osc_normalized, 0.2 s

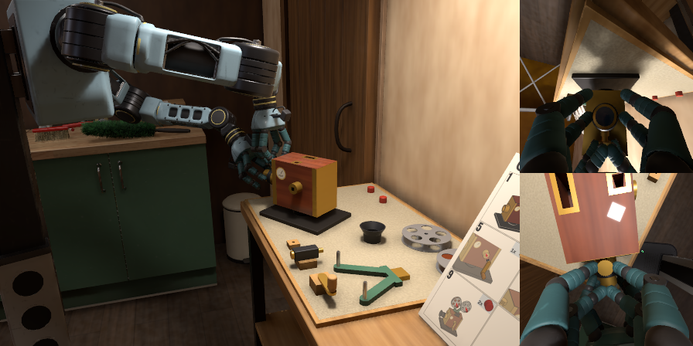R 498 -114 143, 1 -17 -98, -100 -9 0, 16, tips 18 -17 132, 19 15 131, -19 6 128, -19 -6 128. L 492 -87 85, 17 -75 -64, 97 23 0, 36, tips 19 26 131, 19 -26 131, -19 -26 131, -19 27 131. Base. Camera -81 -1028 456, 48 82 -31, 85 -52 -5

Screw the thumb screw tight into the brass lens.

[-0.028, -0.007, 0.001, 0.008, -0.013, 0.334, 0.97, 0.000, -0.019, 0.009, 0.000, 0.026, 0.010, 0.000, 0.026, 0.009, 0.000, -0.023, 0.012, -0.005, 0.001, 0.001, 0.000, 0.000, 0.000, 0.35, 0.000, 0.000, 0.000, 0.000, 0.000, 0.000, 0.000, 0.000, 0.000, 0.000, 0.000, 0.000, 0.000, 0.000, 0.000]
